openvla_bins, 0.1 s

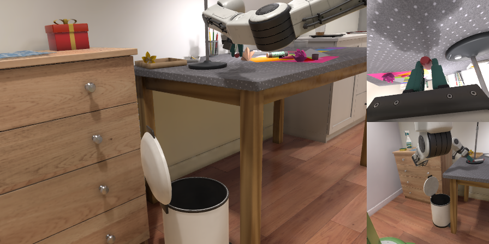R 211 -274 1240, 22 49 84, -96 -4 28, 20. Camera 919, -5 -96 -28

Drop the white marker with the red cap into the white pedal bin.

128 127 128 128 128 128 0
